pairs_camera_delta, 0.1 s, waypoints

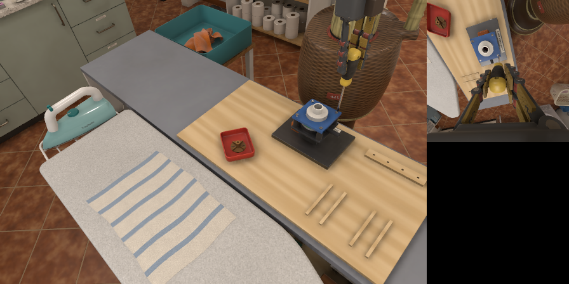R 328 -193 731, 16 70 70, 85 -46 26, 31. Camera 747, -12 -65 -75

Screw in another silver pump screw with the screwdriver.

position x=+4 y=+2 z=+1 rotation rx=-5.0 ry=-29.3 rz=-33.3 grip=-9
